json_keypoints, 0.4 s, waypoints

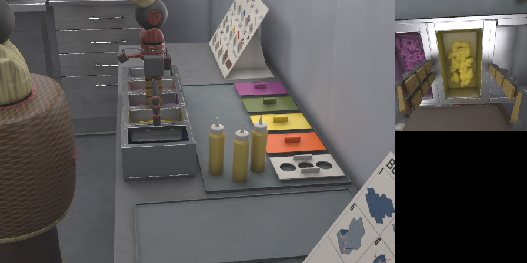R 420 86 114, 1 1 -100, 4 -100 -1, 113. Base. Camera 424 -1225 749, 8 88 -47, 100 -8 1
{"arm": {"points": [418.3, 85.7, 234.0, 417.0, 152.7, 114.4, 422.1, 19.9, 113.7]}, "base": [0.0, 0.0, 0.000]}

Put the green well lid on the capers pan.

{"arm": {"points": [417.9, 86.4, 242.0, 416.8, 155.0, 121.9, 422.3, 17.7, 122.1]}, "base": [0.9, -0.4, 0.000]}
